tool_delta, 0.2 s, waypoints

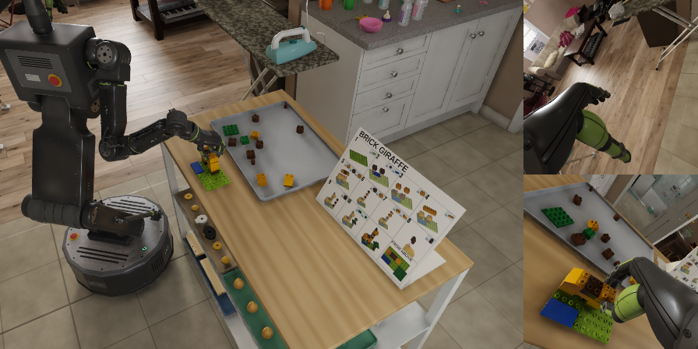R -183 981 1141, 4 100 0, 88 -3 48, 25, tips 15 27 124, 24 68 125, 7 68 125, -10 42 56, -22 42 51. L -899 735 1792, 0 100 0, -20 0 -98, 96, tips 15 12 123, 21 -106 124, 4 -106 125, -13 -107 122, -28 -104 102. Base. Camera 1070, 0 69 73, 100 0 0

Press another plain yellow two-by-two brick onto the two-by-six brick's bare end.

R498501500500506499486t503530488i498483495m499484494r500500500l501499500 L500501500 B500501500
